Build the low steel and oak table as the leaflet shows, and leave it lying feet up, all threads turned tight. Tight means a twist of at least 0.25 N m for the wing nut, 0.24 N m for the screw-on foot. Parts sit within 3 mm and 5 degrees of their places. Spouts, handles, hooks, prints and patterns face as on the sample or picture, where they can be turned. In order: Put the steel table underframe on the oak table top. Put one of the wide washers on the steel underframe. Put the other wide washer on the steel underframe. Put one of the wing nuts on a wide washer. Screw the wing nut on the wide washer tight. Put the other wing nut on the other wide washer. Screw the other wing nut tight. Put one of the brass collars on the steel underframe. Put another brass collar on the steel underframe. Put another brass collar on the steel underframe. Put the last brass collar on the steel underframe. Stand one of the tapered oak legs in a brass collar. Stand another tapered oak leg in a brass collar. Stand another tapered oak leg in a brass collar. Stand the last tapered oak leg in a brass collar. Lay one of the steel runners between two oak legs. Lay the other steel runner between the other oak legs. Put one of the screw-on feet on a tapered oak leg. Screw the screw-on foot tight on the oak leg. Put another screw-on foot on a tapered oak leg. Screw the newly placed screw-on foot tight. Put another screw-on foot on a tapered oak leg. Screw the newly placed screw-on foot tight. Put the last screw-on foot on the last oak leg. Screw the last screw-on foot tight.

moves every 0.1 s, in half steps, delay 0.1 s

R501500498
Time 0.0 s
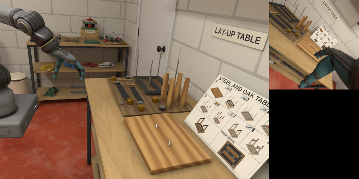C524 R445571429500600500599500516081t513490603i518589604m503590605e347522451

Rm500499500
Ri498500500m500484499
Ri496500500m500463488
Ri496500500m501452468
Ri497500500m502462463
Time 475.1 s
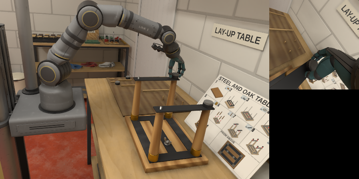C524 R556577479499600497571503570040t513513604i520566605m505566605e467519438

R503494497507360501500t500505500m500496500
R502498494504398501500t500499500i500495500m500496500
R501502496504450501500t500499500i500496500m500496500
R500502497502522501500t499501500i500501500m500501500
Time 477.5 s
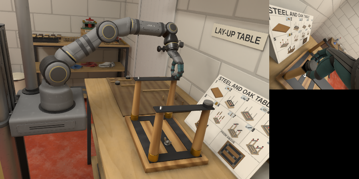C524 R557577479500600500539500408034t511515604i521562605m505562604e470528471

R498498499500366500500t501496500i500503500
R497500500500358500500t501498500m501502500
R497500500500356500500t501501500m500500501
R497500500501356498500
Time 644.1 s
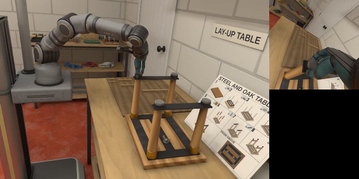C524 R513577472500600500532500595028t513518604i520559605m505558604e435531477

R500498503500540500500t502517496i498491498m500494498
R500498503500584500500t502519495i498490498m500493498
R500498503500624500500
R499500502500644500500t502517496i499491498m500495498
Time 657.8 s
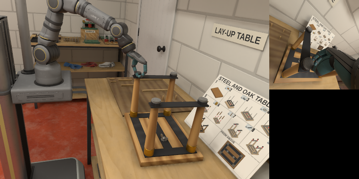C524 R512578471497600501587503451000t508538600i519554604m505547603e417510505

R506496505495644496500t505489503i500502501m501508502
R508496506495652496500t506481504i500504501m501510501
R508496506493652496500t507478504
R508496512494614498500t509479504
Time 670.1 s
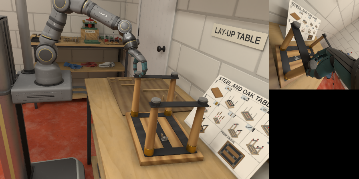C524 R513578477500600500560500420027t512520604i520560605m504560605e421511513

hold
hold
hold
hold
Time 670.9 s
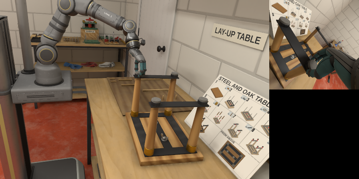C524 R513578477500600500539500408027t512520604i520560605m504559605e426514516

R501500498500564500500
R501500498500562500500
R501500498500546500500
hold
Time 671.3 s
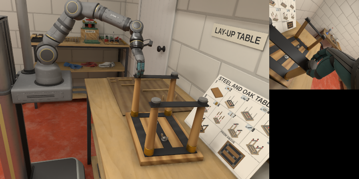C524 R513578477500600500506500400027t511520604i520560605m504560605e433519518

R500498500
Rt508529489
hold
hold
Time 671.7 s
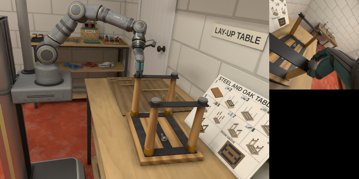C524 R513578477500600500499500400027t510520604i520560605m505560605e434520519

R500500500500520500500
R501500498500540500500
R501500498500556500500
R500498500500562500500
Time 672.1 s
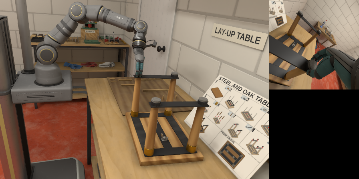C524 R513578477500600500488500401027t511520604i520560605m505560605e438523519

R500498500500564500500
R500500500500562500500
R500500500500546500500
Rt510529489
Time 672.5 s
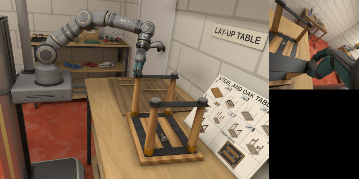C524 R513578477500600500456500410027t509520604i520560605m505560605e446531517

hold
hold
Rt512529489i498487497
hold
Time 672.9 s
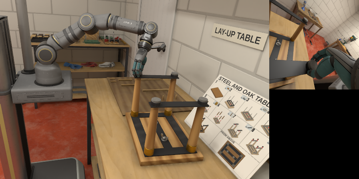C524 R513578477500600500450500414027t509520604i520560605m505560605e447532517

Rt510522493i498490498m500487496
Rt503508499i499497499m500496499
Rt499500500i500501500m500501500
Rt499499500i500501500
Rt500498500i500502500m500502500
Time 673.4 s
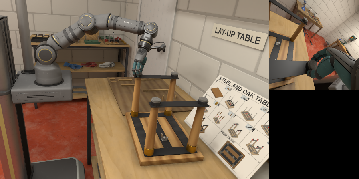C524 R513578477500600500449500414031t508518604i520561605m505562606e447532517

Rt501498500i500502500m500502500
Rt501493500i500506500m500505500
Rt503492500i500508500m500506499
Rt503494500i500506500m500504499
Ri500501500
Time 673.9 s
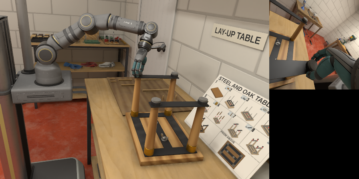C524 R513578477500600500449500414043t510512604i520568605m505567605e447532517

Rt502500500
R500498500500492500500
R500498500500476500500
R501498498500434500500
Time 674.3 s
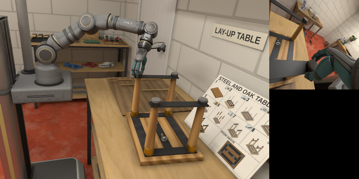C524 R513578477500600500452500412044t512511604i520568605m505568605e446531517

R501498498500392500500t500503500i500497500m500498500
R498498499500360500500t500505500i500495500m500492500
R496500502500354500500m500496500
R497500503500388500500t500504500i500495500m500496500
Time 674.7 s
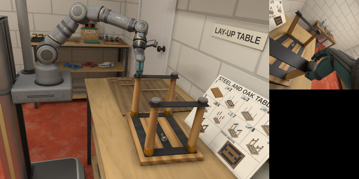C524 R513578476500600500513500401037t513514604i520564605m505563605e431517518

Rt500504500i500495500m500496500
R502500501498472499500
Rt500504500i500495500m500496500
R502500501t500504500i500498500m500498500
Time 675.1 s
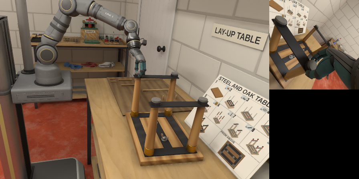C524 R513578476500600500541500409031t513516604i520560605m505560605e425513515

Rt501517496i499493498m500493497
Rt502528491i498487496m500488495
R500500500500504500500t503531488i498485495m499486494
R501500498500520500500t503531488i498484495m499484494
R501500498500538500500
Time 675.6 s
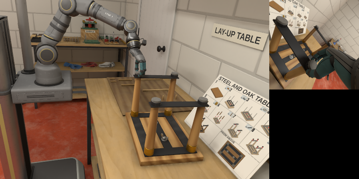C524 R513578477501600500539499408027t513520604i520558605m505560605e425513516

R501500498500554500500t503530489
R498500499500562500500t505530489
R498500499500564500500
R497500500500562500500t509531489i497486496m500483494
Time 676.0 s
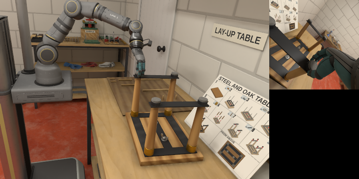C524 R514578477501600500511500401026t507520604i521557605m505560605e432518519

R497500500500546500500t512530489
R496500499
R496500499502514501500t514530489m499482493
hold
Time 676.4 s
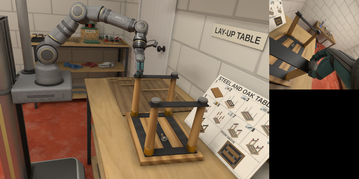C524 R514578477501600499492500400026t505520604i521557605m506561605e436521519

Rt515531488
hold
R497500500500504500500t516531488i496485495
R497500500500516500500
R497500500500526500500
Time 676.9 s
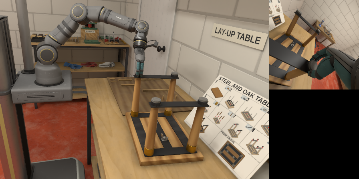C524 R514578477500600500490500400026t507520604i521557605m506561605e437522519

R497500500500526500500
Rt516531487
hold
R497500500502506501500t517532487
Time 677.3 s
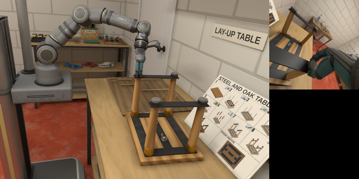C524 R514578476500600499480499402027t507520604i521557605m506561605e439524519

hold
Rt518532487
hold
Rt512525492i497488496m498486495
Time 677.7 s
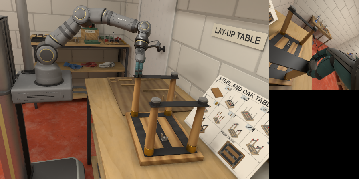C524 R513578476500600500479500402027t509519604i521557605m506560605e440524519

Rt505509499i499496499m499495499
Rt499500500i500501500m500501500
Rt500499500i500501500
Rt500498500i499502500m501502500
Rt501498500i499502500m501502500
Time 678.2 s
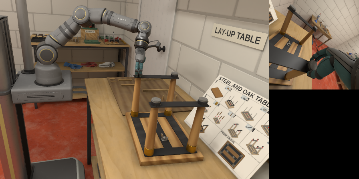C524 R513578477500600500479500402031t507518604i522559605m506562606e440524519

Rt502493500i499505500m500505500
Rt503492500i499509500m500507500
R500500500t504494500i499508500m499505500
Rt503498500i499504500m499501500
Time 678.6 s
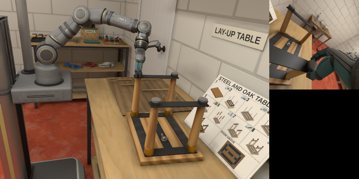C524 R513578477500600500478500402043t509511604i521566605m506568606e440524519

hold
Rt501501500
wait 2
R500484500t501500500
R500466500t501503500i500497500m500497500
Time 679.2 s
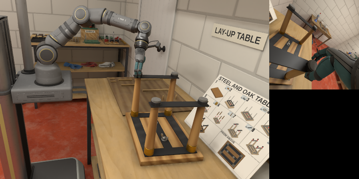C524 R513578477500600500478500402044t512511604i520568605m505568606e440524519

R501444498t501508500i500492500m500491500
R501432498t500512500i500488500m500487500
R500440497t500511500i500489500
R498454499t500507499i500496499m500496498
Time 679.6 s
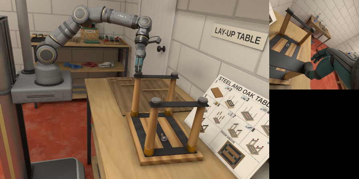C524 R513570477500600500478500402027t513519604i520559606m505558606e439524518

R500474500t500499500i500498500m500498499
Rt500502500i500498500m500499500
Rt501509498i499494499m500494499
Rt500500501i500498500m500499500
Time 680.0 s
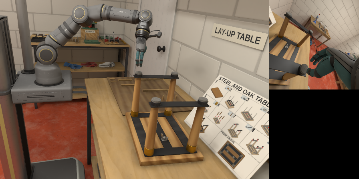C524 R513566477500600500478500402020t513523604i520555605m505555605e439524518

Rt500504499i500497499m500498499
Rt499497501i500502501m500502501
hold
B501493500
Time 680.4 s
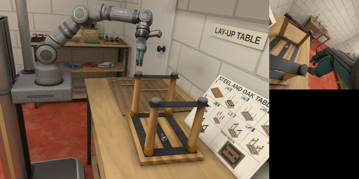C524 R513565477500600500478500402016t513525604i520554605m505553605e439524518

B504480500
B506465500
B508453499
B509444499
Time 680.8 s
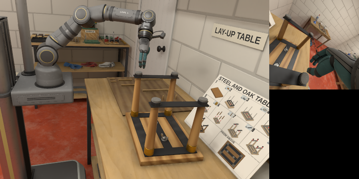C524 R519565465500600500478500402017t513525604i520554606m505554605e445524506

B510440499
B510439499
B510441498
B509447499
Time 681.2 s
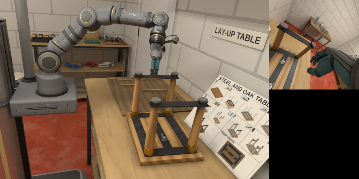C524 R530566441500600500478500403017t513525604i520554606m505554605e456524483

B507458499
B505471500
B503485500
hold
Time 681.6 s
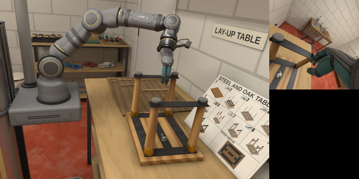C524 R536566429500600500477500403017t513525604i520554606m505554605e462524471

hold
hold
hold
R503494500503486500500
